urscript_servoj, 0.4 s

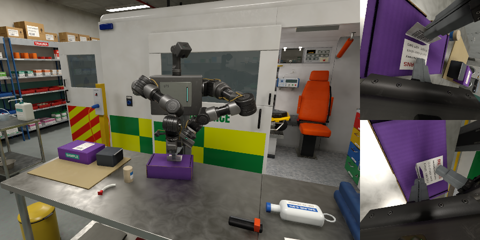R joints 100 -14 -127 59 -64 45 78, 518 26 110, -31 1 -95, -95 4 31, 0. L joints 84 26 -112 127 -33 -43 -8, 447 24 91, 40 -54 -74, -4 -82 57, 0. Torso joints 836. Base. Camera 1543 139 586, -96 -8 -26, -8 100 -1
servoj([1.7468, -0.2499, -2.2138, 1.0383, -1.1095, 0.7938, 1.3591]) # right
rq_move(255) # right
servoj([1.4695, 0.4610, -1.9487, 2.2194, -0.5785, -0.7587, -0.1344]) # left
rq_move(255) # left
set_torso([0.836])
set_base([0.000, 0.000, 0.0000])

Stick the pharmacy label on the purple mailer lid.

servoj([1.7457, -0.2492, -2.2153, 1.0359, -1.1085, 0.7944, 1.3570]) # right
rq_move(213) # right
servoj([1.4635, 0.4573, -1.9513, 2.2071, -0.5777, -0.7494, -0.1400]) # left
set_base([0.000, 0.000, -0.0001])
